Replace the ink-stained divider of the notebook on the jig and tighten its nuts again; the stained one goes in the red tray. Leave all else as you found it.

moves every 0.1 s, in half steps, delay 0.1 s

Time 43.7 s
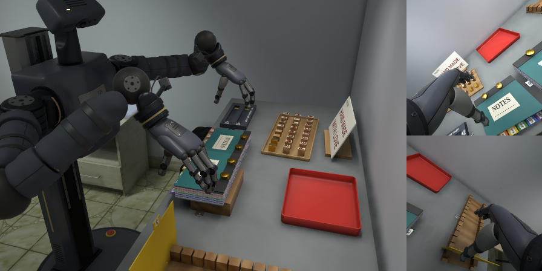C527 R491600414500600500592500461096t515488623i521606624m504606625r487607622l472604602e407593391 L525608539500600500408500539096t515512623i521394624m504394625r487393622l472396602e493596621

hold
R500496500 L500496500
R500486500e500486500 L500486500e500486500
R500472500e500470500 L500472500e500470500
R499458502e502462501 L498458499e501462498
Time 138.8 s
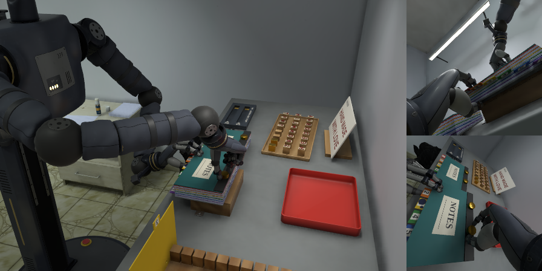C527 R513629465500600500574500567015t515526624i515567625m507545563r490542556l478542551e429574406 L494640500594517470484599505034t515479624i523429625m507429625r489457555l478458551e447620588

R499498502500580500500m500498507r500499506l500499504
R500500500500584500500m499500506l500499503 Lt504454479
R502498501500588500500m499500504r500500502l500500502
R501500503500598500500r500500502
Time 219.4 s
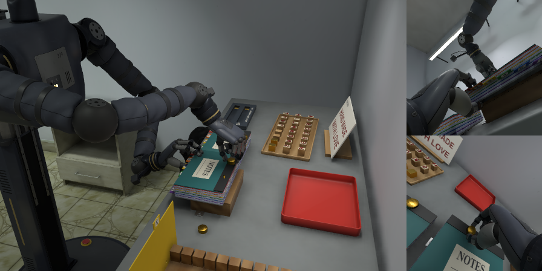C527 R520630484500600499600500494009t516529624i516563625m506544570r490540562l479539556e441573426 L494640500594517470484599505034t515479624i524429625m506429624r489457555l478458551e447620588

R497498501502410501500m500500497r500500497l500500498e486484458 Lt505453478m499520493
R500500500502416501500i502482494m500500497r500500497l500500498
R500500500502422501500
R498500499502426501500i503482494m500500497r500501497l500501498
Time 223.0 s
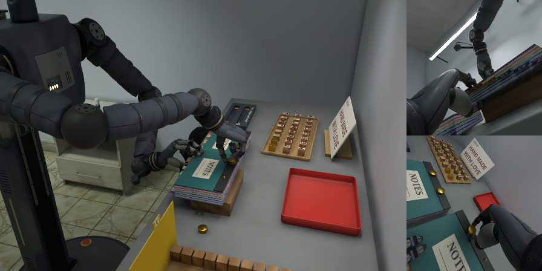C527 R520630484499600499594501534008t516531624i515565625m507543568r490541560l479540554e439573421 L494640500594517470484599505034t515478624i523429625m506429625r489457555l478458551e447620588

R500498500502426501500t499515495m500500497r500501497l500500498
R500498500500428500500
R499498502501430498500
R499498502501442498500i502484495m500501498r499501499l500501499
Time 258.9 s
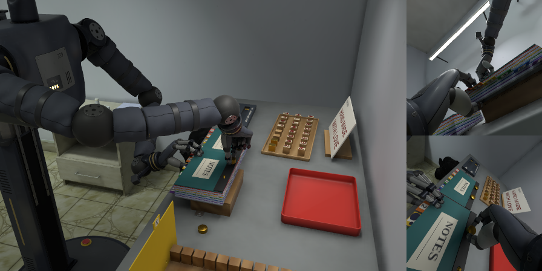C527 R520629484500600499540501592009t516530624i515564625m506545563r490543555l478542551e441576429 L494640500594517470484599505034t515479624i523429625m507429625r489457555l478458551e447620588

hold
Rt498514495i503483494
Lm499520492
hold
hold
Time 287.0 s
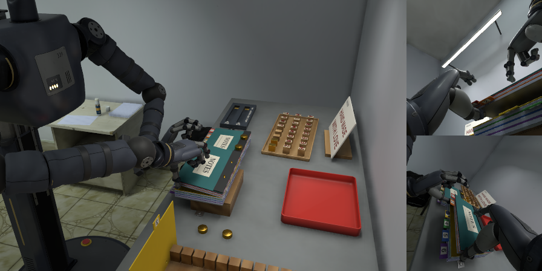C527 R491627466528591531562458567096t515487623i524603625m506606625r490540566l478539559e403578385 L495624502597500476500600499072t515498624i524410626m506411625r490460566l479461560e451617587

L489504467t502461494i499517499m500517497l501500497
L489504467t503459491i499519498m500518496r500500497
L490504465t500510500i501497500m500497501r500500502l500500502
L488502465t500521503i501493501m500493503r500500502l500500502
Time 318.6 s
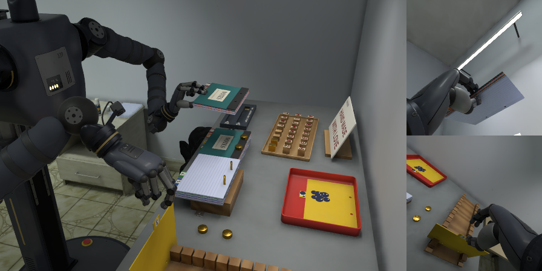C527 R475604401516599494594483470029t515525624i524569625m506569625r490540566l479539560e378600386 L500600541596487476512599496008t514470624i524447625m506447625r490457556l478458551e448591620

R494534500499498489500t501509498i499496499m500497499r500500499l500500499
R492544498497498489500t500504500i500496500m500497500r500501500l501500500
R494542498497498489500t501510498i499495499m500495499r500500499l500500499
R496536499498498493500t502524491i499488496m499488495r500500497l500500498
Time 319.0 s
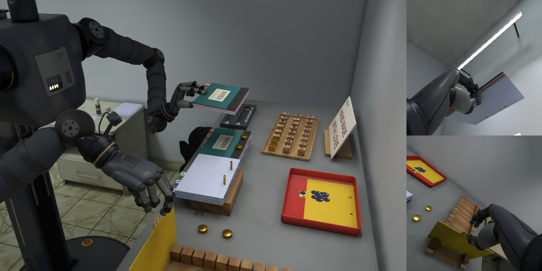C527 R475611400523597493593476471021t515530624i523566625m506566625r490540566l479539559e369603387 L499600541596487476512599496008t514470624i524447625m506447625r490457556l478458551e448591620

R498526499t500501500i500498500m500498500r500500501l500500501
R500516500t500507498i500495499m500496499r500500499l501500500
R500510500t502515493i499490497m500492497r500501498l500501498
R500506500t505532483i497482493m499483492r500500497l501500497
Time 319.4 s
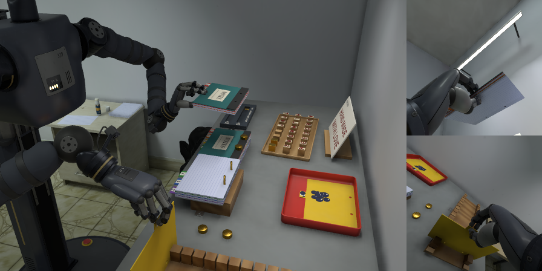C527 R475616400525597493592474472004t516541621i523559624m506560623r490540565l479539559e367605388 L500600541596487476512599496008t514470624i524447625m506447625r490457556l478458551e448591620

Rt503523488i498486495m499487495r500500497l501500497
Rt502516492i499489496m500490496r500500497l501501498
Rt502517491i499487495m500489495l500500498
Rt505531479i497480490m499482490r500500497l500500498
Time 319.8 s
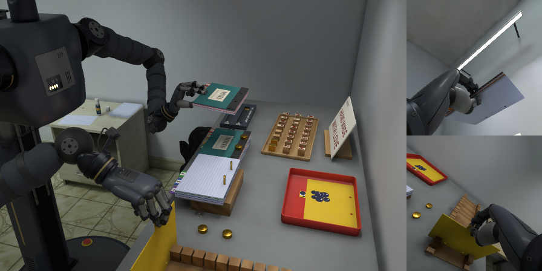C527 R475617400525597493592474472000t516546620i523557624m506557623r490540561l479540555e367605388 L499600541596487476512599496008t514470624i524447625m506447625r490457556l478458551e448591620

Rt506534476i496478489m498481489r500500497l500500498
Rt506536475i496476488m498479488l500501498
Rr500501498l500501498
hold
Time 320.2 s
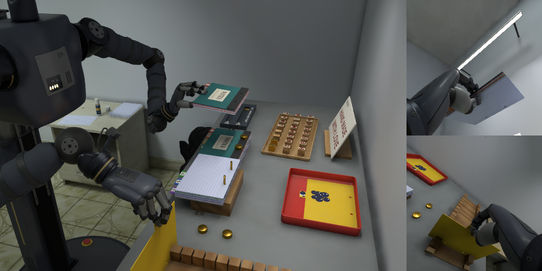C527 R475617400525597493592474472000t516547620i521556624m507556623r490540558l479540553e367605388 L500600541596487476512599496008t514470624i524447625m506447625r490457556l478458551e448591620

Rm498479487l500501499
Rr499501499l500501499
Li492532478
R498500499
R498490499r500502499
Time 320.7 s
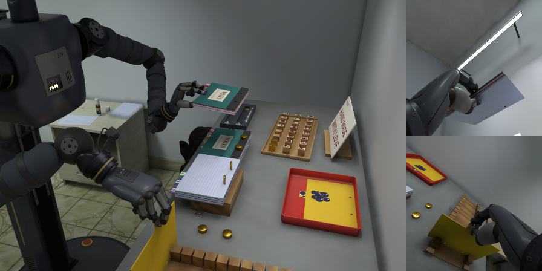C527 R475617400525596493592474472000t517546620i524556624m506556623r490542556l478542551e367605388 L499600541596487476512599496008t514470624i523447625m506447625r490457556l478458551e448591620

R499476502 Li492532479
R501460504499500497500 Lm497526480
R500452508498500493500
R499452523496502486500
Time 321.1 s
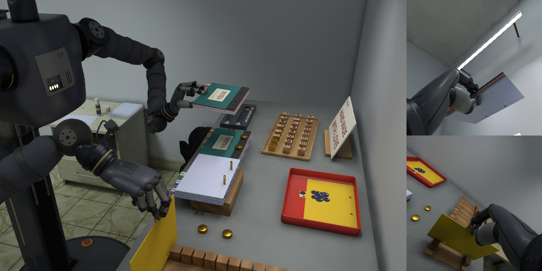C527 R475610401527596492592472472000t517546620i524556624m506556623r490543556l478542551e369603387 L500600541596487476512599496008t514470624i523447625m506447625r490457556l478458551e448591620

R501456538494502479500
R506466556490502472500
R511478566488502465500
R517492572487502460500
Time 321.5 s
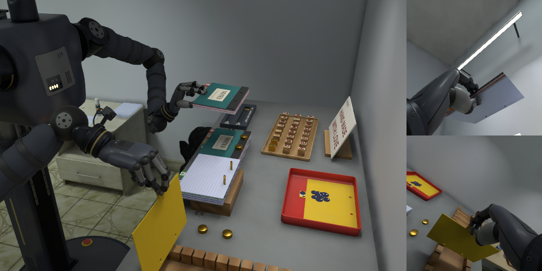C527 R477602412546588486584452473000t517546620i524556624m506556623r490543556l478542551e371609392 L500600541596487476512599496008t514470624i523447625m506447625r490457556l478458551e448591620

R522504572488500458500
R522514572487500460500
R522520570487500460500
R520520571487500460500e480562592
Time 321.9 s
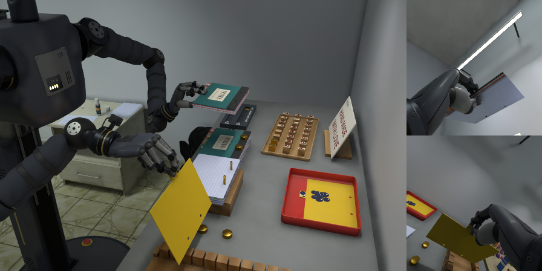C527 R482603425566572479568430478000t517546620i524556624m506556623r490543556l478542551e370620404 L500600541596487476512599496008t514470624i523447625m506447625r490457556l478458551e448591620

R515520572487500460500e476556597
R509518572487500462500e472550609
R505518571487502462500e471542613
R499518569488502465500e478526585
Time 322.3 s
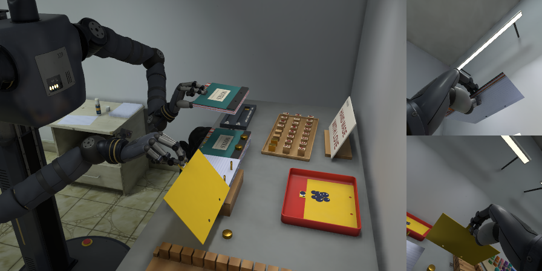C527 R486607442585545473543411486000t517547620i524556624m506556623r490543556l478542551e363635431 L500600541596487476512599496008t514470624i523447625m506447625r490457556l478458551e448591620

R495520570487500467500t505534475i495475486m498479487e490512545
R493518571488500465500e505504518
R489518574489500463500
R488520578489500463500
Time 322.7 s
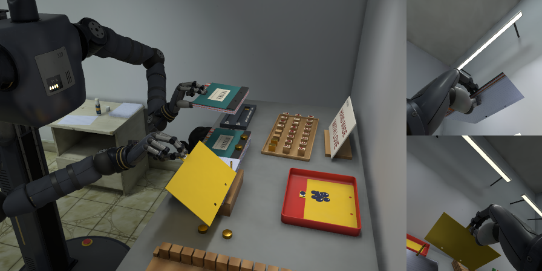C527 R485610458593520470519402493000t517547620i522557624m506555623r490543556l478542551e364637438 L500600541596487476512599496008t514470624i523447625m506447625r490457556l478458551e448591620

R488524578488498465500t504534476
R494526573489498469500
R501528565491500474500
R504528560495500477500
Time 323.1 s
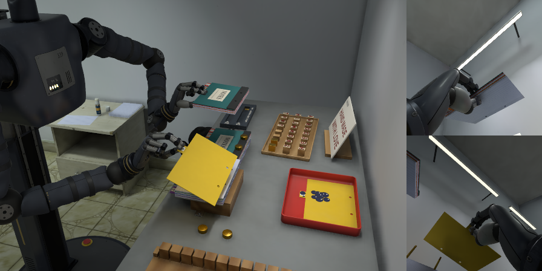C527 R483615474595496470496400501000t517547620i522557624m506555623r490543556l478542551e373637442 L500600541596487476512599496008t514470624i523447625m506447625r490457556l478458551e448591620

R507530559493500481500
R511530554495500484500
R510526543496500486500
R507520531497500491500t504533477
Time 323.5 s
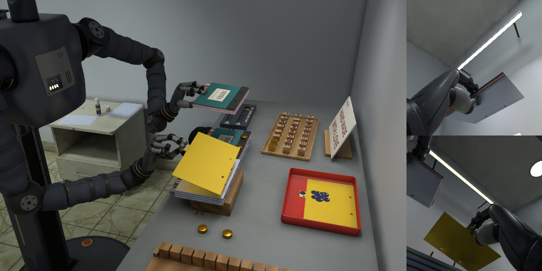C527 R485621485594483470484401505000t517547620i522557624m506555623r490543556l478542551e381637448 L500600541596487476512599496008t514470624i523447625m506447625r490457556l478458551e448591620

R504514522497500495500
R502506513499500497500
hold
hold
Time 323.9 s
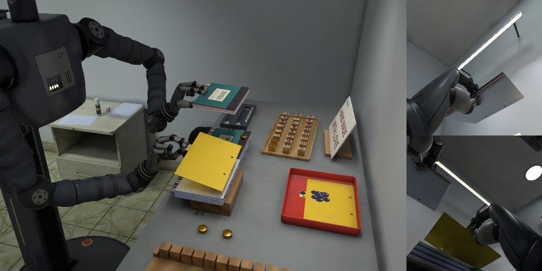C527 R486623489593479470480402506000t517547620i522557624m506555623r490543556l478542551e386636453 L500600541596487476512599496008t514470624i523447625m506447625r490457556l478458551e448591620

hold
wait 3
R498500499498500499500
R498500499494498500500t503533478i496474485
R498500499491498503500e503498478
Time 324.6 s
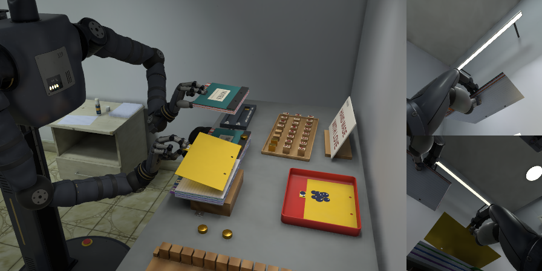C527 R486623489593479471480402508000t517547620i522557624m506555623r490543556l478542551e386636452 L500600541596487476512599496008t514470624i523447625m506447625r490457556l478458551e448591620

R498498499489500503500
R496498499489500503500
R497498501491498503500
R498500499493498502500
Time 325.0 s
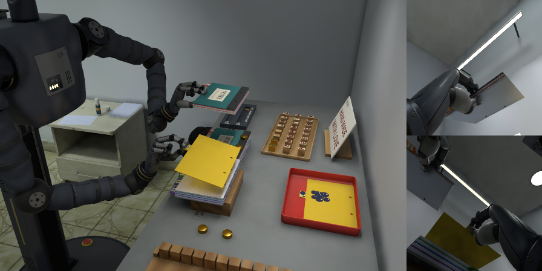C527 R485623489594479473483403515000t517547620i523556624m506555623r490543556l478542551e386635448 L500600541596487476512599496008t514470624i523447625m506447625r490457556l478458551e448591620

R498500499494500500500
hold
hold
hold
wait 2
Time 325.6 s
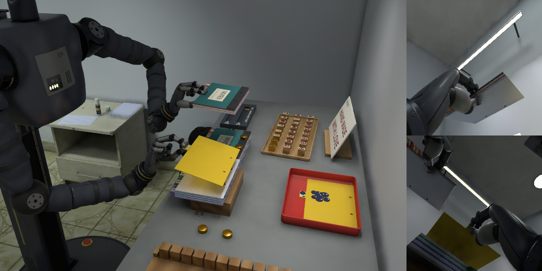C527 R485623489594479474483403518000t517547620i523556624m506555623r490543556l478542551e385635447 L500600541596487476512599496008t514470624i523447625m506447625r490457556l478458551e448591620

R501504498
R501508498
R499510497
R498508499t502532478
R500508500
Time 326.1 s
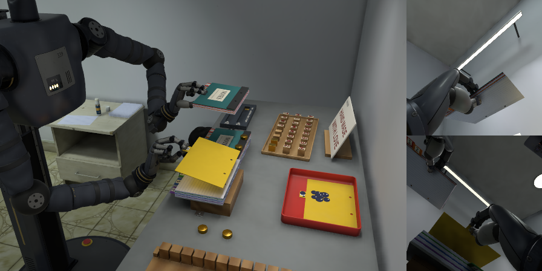C527 R485625489594479474483403518000t517547620i523556624m506555623r490543556l478542551e385635447 L500600541596487476512599496008t514470624i523447625m506447625r490457556l478458551e448591620

R500506500
R498504499
R498504499
R500506500 Lm497526481
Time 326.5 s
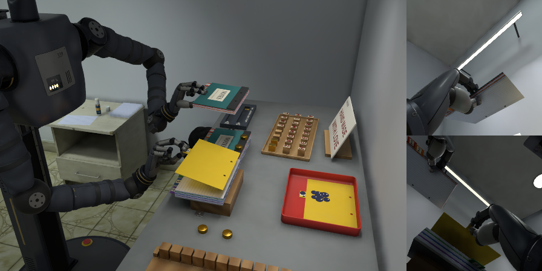C527 R485626489594479474483403518000t517547620i523556624m506555623r490543556l478542551e386635447 L500600541596487476512599496008t514470624i523447625m506447625r490457556l478458551e448591620

R500506500
R500506500
R498506499
hold
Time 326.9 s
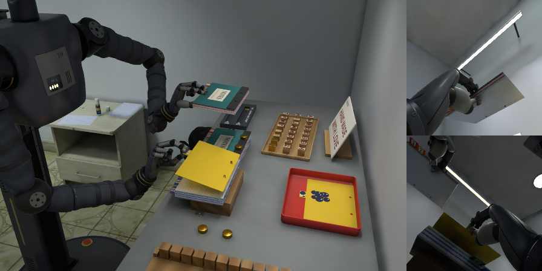C527 R486628489594479474483403518000t516547620i523556624m506555623r490543556l478542551e386635448 L500600541596487476512599496008t514470624i523447625m506447625r490457556l478458551e448591620

R501502498
R501502498
Rt502532479i495474485
hold
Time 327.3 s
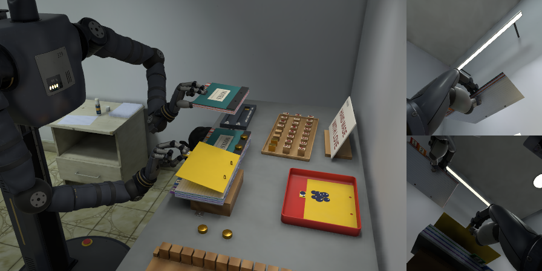C527 R486628489594479474483403518000t517547620i523556624m506555623r490543556l478542551e386635448 L500600541596487476512599496008t514470624i523447625m506447625r490457556l478458551e448591620

hold
hold
R498506499503500503500
R497514501506500506500
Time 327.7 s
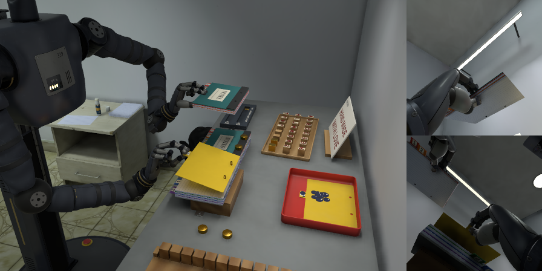C527 R486629489594479474484403518000t517546620i523556624m506555623r490543556l478542551e386635448 L500600541596487476512599496008t514470624i523447625m506447625r490457556l478458551e448591620

R497516501508500509500
R497518501510500509500t501529482i495476487m498480487
R497518501511500512500t499523487i496479489m499483490
R497516501512502514500t499515493i497486494m499489494
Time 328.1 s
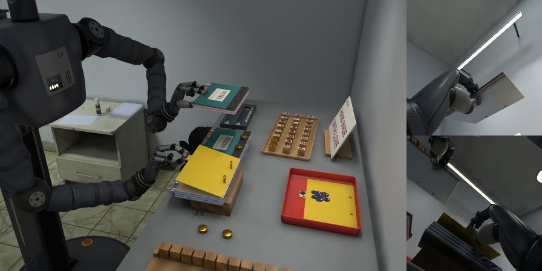C527 R485633489595487473490401512000t516546620i523556624m506555623r490543556l478542551e384636450 L500600541596487476512599496008t514470624i523447625m506447625r490457556l478458551e448591620

R498514499513502512500t500506498i499495498m500496498
R498512499511500512500t501500499i501501500m501501500
R500514500509500511500t501499499i501503500m500502500
R500512500508500509500t500501499i501501500m500500499
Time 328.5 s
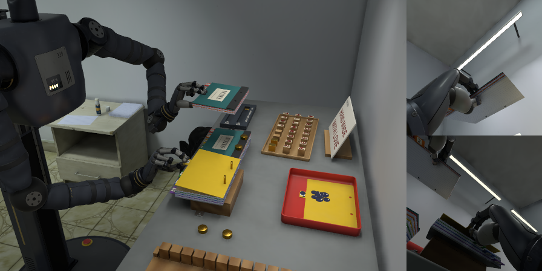C527 R485636489596499472500400503000t516543621i523557624m506557624r490543556l478542551e381637452 L499600541596487476512599496008t514470624i523447625m506447625r490457556l478458551e448591620

R500510500508500507500t500500499i500502500m500501500
R500506500505500506500t500499500i500503500m500503500
Rt500498500m500503500
Ri501500500
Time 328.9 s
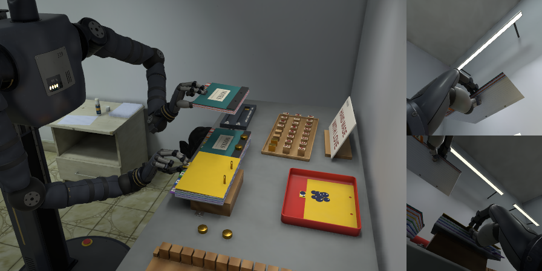C527 R485638489596505472505400499002t516542620i523560624m506559623r490543556l478542551e380637453 L500600541596487476512599496008t514470624i523447625m506447625r490457556l478458551e448591620

R499500497i500499500m500499500
hold
Rt500501500
hold
R493500502t500494502i500502501m500503501r500499502l500499501
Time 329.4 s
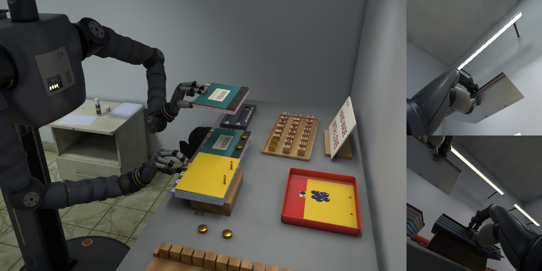C527 R485639489596505472505400499003t516541621i523560624m506559623r490543556l478542551e379637453 L500600541596487476512599496008t514470624i523447625m506447625r490457556l478458551e448591620

R482500505t499491503i500503501m500504502r500498506l501498505
R465496504502500501500t499489503i500505501m500506502r500498504l500499504
R449488501501500503500t499492502i500504500r500498506l500499503
R444478485502500507500t500494501i500504500m500504500r500499505l501498503
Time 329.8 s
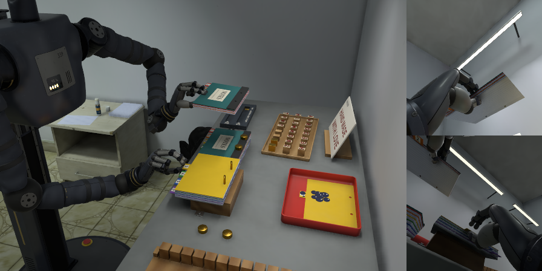C527 R480638490596505472505400498016t515532624i523563625m506564625r490541560l478540555e374638451 L500600541596487476512599496008t514470624i523447625m506447625r490457556l478458551e448591620

R449462461505502512500r500499505l501498503
R462446440507502519500r500500502
R475434425507502523500t500499500r500500501l500500502
R488430425506500527500t500498500i500502500m500502500
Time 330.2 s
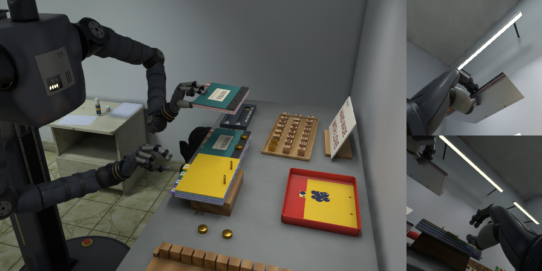C527 R470629480594518471517402495024t515528624i523566625m506567625r490540565l479538558e358637441 L500600541596487476512599496008t514470624i523447625m506447625r490457556l478458551e448591620

R501434435506498527500r500500501
R517442453505496525500t500495500i500504500m500504500l500501501
R533450468503494524500t500496500
R543458478500492525500t500494500i500505500m500505500
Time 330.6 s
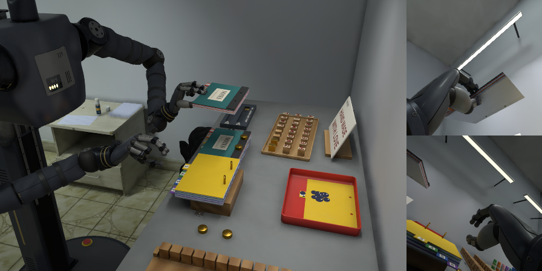C527 R472617468589537474537407491030t515525624i523569625m506569625r490540566l479539559e353636440 L499600541596487476512599496008t514470624i523447625m506447625r490457556l478458551e448591620

R548462481500490527500
R550468480499488529500t500495500i500505500m500505500e578498464
R553476479500484534500e598486434
R553486477500482540500t500495500i500505500m500505500e606472422
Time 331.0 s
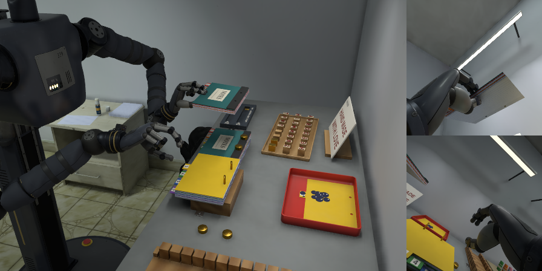C527 R482610464581555481555417495040t515519624i523575625m506575625r490540566l479539560e369636433 L499600541596487476512599495008t514470624i523447625m506447625r490457556l478458551e448591620

R552494474501482544500t500496500e607458420
R548496473500480546500t500494500i500506500m500506500
R540496473500480546500i500504500m500504500
R532494470502480547500t500494500i500506500m500505500
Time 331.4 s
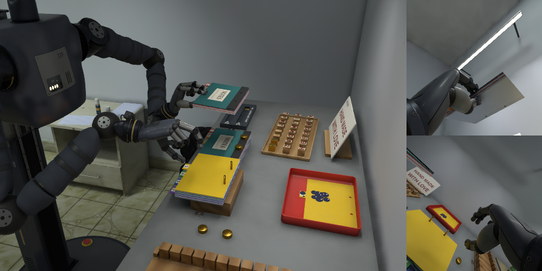C527 R493609458561578491579439505051t515514624i523580625m506580625r490540566l479539560e390625417 L500600541596487476512599496008t514470624i523447625m506447625r490457556l478458551e448591620

R527490468502482547500
R520484469501482544500t500495500i500505500m500505500
R515478467501480544500t500496500m500504500
R509470465503480545500t500495500i500505500m500506500
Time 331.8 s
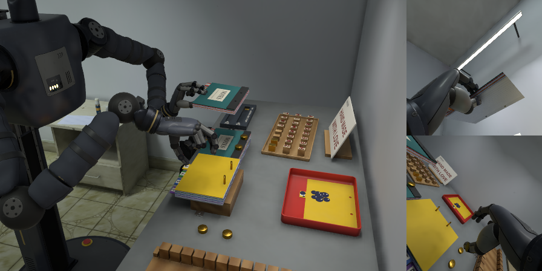C527 R497608451533594497593468516062t515508624i524586625m506585625r490540566l479539560e405611408 L500600541596487476512599496008t514470624i523447625m506447625r490457556l478458551e448591620

R504462466501482542500m500504500
R501464471501486536500t500497500i500503500m500503500
R500472481500490525500
R499482489500494513500i500501500m500501500
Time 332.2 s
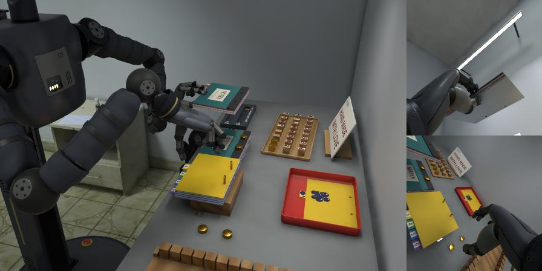C527 R497601445507600500596494527070t515504624i524590625m506590625r490540566l479539560e414600406 L500600541596487476512599496008t514470624i523447625m506447625r490457556l478458551e448591620

R497492495501498504500
hold
hold
hold
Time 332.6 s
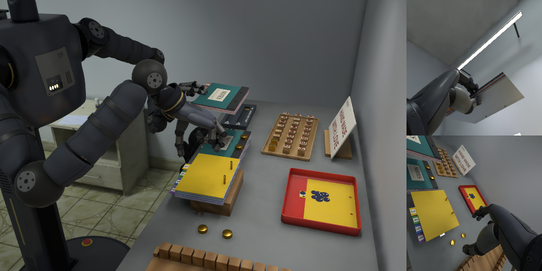C527 R497599444500600500596499530072t515503624i524590625m506591625r490540566l479539560e417597406 L500600541596487476512599496008t514470624i523447625m506447625r490457556l478458551e448591620

Li492531479
R500500500 Lt509450471
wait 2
L493500475
L489504448
L485508426
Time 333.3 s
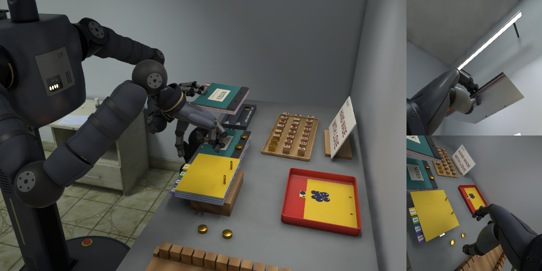C527 R497599444501600500596499529072t515503624i524590625m506591625r490540566l479539560e417597406 L499601539596487476512599496008t514470624i524447625m506447625r490457556l478458551e448592619

L483510415
L479510406e522554429
L478510401e521552419
L479510399e516552415
